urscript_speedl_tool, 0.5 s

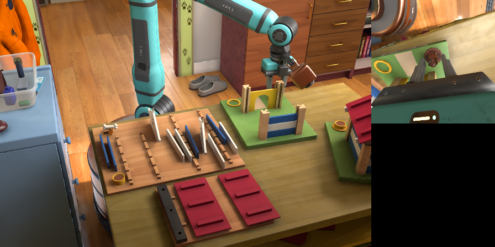R 317 786 1369, -1 100 0, 97 1 23, 39. Camera 839, 0 56 83, 100 1 0

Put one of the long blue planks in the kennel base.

speedl(in_tool([-0.001, 0.000, -0.069, 0.00, 0.00, 0.00]), a=5)
rq_move(163)
